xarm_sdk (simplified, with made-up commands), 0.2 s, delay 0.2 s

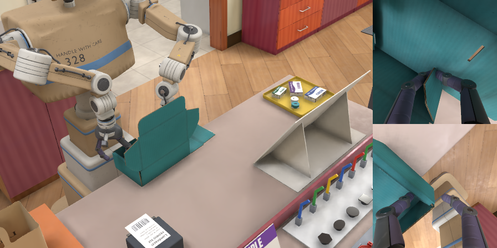R 371 -131 848, -2 0 -100, -71 -71 2, 57, tips 0 -52 147, 0 22 147. L 473 65 815, 28 -18 -94, -51 80 -30, 0, tips 0 8 140, 0 -5 145. Base. Camera 1440 -684 1846, -61 52 -60, 67 74 -5
right.set_servo_cartesian([370.9, -130.6, 848.0, 179.1, 0.9, -45.2])
right.set_gripper_position(386)
right.move_thumb(0.0, -52.3, 146.5)
right.move_index(0.0, 21.6, 146.6)
left.set_servo_cartesian([472.7, 64.8, 815.5, -162.2, 7.6, -145.2])
left.set_gripper_position(0)
left.move_thumb(0.0, 8.0, 140.2)
left.move_index(0.0, -4.7, 144.6)
base.move(0.0, 0.0, 0.0)

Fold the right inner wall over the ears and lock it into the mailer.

right.set_servo_cartesian([392.6, -143.2, 846.1, 180.8, -8.3, -19.8])
right.set_gripper_position(367)
right.move_thumb(0.0, -49.6, 145.9)
right.move_index(0.0, 21.2, 146.5)
left.set_servo_cartesian([468.4, 68.3, 800.4, -163.3, 7.2, -145.5])
left.move_thumb(0.0, -2.6, 135.8)
left.move_index(0.0, 25.3, 126.4)
base.move(0.0, 0.1, 0.0)
